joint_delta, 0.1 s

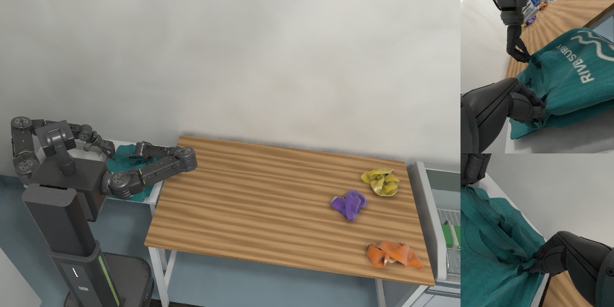R joints 98 57 -115 130 42 -60 79, 480 -166 95, 1 0 -100, 98 18 1, 0, tips 10 32 106, 18 42 106, 2 45 108, -10 38 102, -24 40 92. L joints 95 40 -109 113 89 -36 -5, 464 34 94, 0 0 -100, -25 97 0, 0, tips 13 -34 106, 18 -44 106, 4 -33 103, -11 -39 102, -24 -40 92. Torso joints 690. Base. Camera -884 -792 1651, 69 8 -72, 15 -99 3

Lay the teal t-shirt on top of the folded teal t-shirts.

R512503508499520487502501t507539480i496480489m503485492r500500500l500500500 L506500509493520490486500t505464480i497521490m500504497l500500500 B500500500
